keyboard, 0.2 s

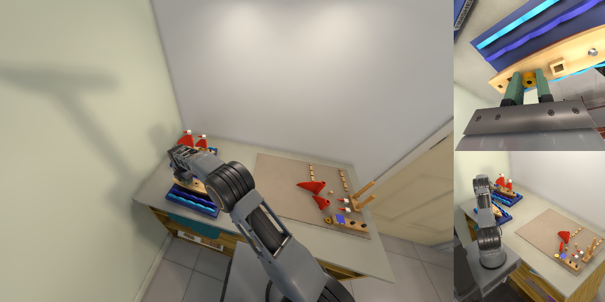R -201 647 432, 0 100 0, 81 0 -59, 24. Base. Camera 1555, 0 71 70, 100 0 0

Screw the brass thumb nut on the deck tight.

> d1 w1 e25 x24
